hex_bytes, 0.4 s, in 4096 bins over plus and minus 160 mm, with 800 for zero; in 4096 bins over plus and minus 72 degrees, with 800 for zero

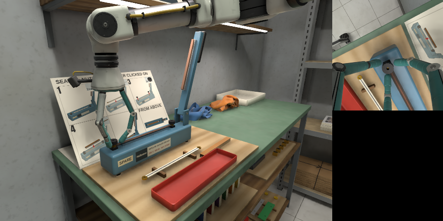R -150 237 521, 0 100 0, 19 0 98, 30, tips 0 -21 200, 19 11 200, -18 11 200. Camera 342, 0 28 96, 100 0 0

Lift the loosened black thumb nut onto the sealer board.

8098058028027FF7E7E1F80084C8007BE7DA8018357DA801
